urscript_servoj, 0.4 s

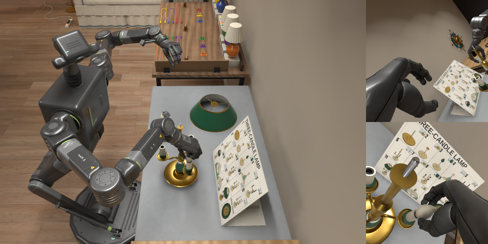R joints 96 39 -90 111 60 -72 62, 504 -90 237, -1 -1 -100, 97 26 -1, 24, tips 15 28 124, 24 67 125, 6 66 125, -10 40 63, -21 39 56. L joints 104 111 -89 115 159 -47 -67, 363 373 395, 48 -52 -70, -48 51 -71, 40, tips 15 -19 125, 23 -74 126, 6 -74 125, -10 -40 66, -21 -39 60. Torso joints 259. Base. Camera 612 -890 1197, -12 72 -69, 99 16 0
servoj([1.6822, 0.6823, -1.5684, 1.9426, 1.0540, -1.2556, 1.0830]) # right
rq_move(192) # right
set_thumb([0.015, 0.028, 0.124]) # right
set_index([0.024, 0.067, 0.125]) # right
set_middle([0.006, 0.066, 0.125]) # right
set_ring([-0.010, 0.040, 0.063]) # right
set_little([-0.021, 0.039, 0.056]) # right
servoj([1.8147, 1.9383, -1.5451, 2.0009, 2.7808, -0.8227, -1.1645]) # left
rq_move(149) # left
set_thumb([0.015, -0.019, 0.125]) # left
set_index([0.023, -0.074, 0.126]) # left
set_middle([0.006, -0.074, 0.125]) # left
set_ring([-0.010, -0.040, 0.066]) # left
set_little([-0.021, -0.039, 0.060]) # left
set_torso([0.259])
set_base([0.000, 0.000, 0.0000])

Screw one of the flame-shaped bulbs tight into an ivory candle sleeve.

servoj([1.6842, 0.6207, -1.5685, 1.9440, 0.9942, -1.4198, 1.3375]) # right
rq_move(231) # right
set_thumb([0.016, 0.041, 0.120]) # right
set_index([0.023, 0.058, 0.123]) # right
set_middle([0.006, 0.060, 0.122]) # right
set_ring([-0.010, 0.040, 0.059]) # right
set_little([-0.021, 0.039, 0.053]) # right
set_thumb([0.015, -0.020, 0.125]) # left
set_ring([-0.010, -0.041, 0.065]) # left
set_little([-0.022, -0.039, 0.059]) # left
